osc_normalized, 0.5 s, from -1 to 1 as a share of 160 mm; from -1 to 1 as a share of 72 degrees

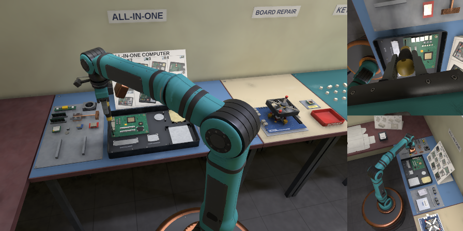R 467 433 178, 0 0 -100, 97 24 0, 31. Camera -293 213 786, 75 -8 -65, -7 -100 3

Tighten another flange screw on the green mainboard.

[0.027, -0.010, 0.000, -0.003, 0.001, -0.303, 0.61]
